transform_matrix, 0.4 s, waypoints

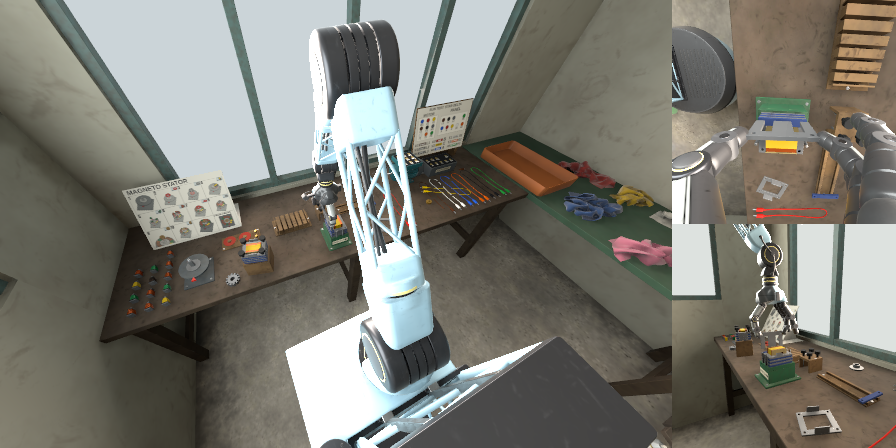R 660 -81 186, 0 0 -100, 100 -5 0, 90, tips 0 -59 176, 30 95 176, 0 54 178, -30 94 176. Camera 11 171 924, 59 -27 -76, -42 -91 0
matrix: 0.051 0.999 0.003 0.660 0.999 -0.051 0.000 -0.081 0.000 0.003 -1.000 0.186; gripper: 0.090; thumb: 0.000 -0.059 0.176; index: 0.030 0.095 0.176; middle: 0.000 0.054 0.178; ring: -0.030 0.094 0.176

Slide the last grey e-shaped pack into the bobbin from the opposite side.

matrix: 0.051 0.999 -0.002 0.657 0.999 -0.051 -0.002 -0.082 -0.002 -0.002 -1.000 0.185; gripper: 0.075; thumb: 0.000 -0.044 0.175; middle: 0.000 0.030 0.176; ring: -0.030 0.095 0.176
